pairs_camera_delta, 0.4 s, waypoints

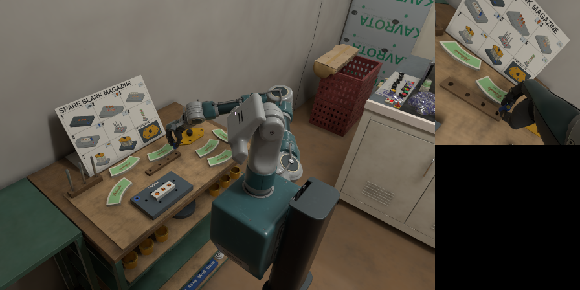R -184 -6 1384, -5 79 62, -77 -42 48, 8, tips 15 35 124, 23 56 125, 6 58 125, -10 40 61, -21 39 55. Base. Camera 936, 5 -79 -61

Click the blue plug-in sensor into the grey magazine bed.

position x=-37 y=+35 z=-91 rotation rx=-0.6 ry=+0.1 rz=+0.4 grip=-8 thumb thumb_x=+1 thumb_y=+13 thumb_z=-4 index index_x=-1 index_y=-8 index_z=-3 middle middle_x=+0 middle_y=-6 middle_z=-3 ring ring_x=+0 ring_y=+1 ring_z=-3 little little_x=+0 little_y=+0 little_z=-1 | base forward=+0 left=+0 turn_left=+0.0
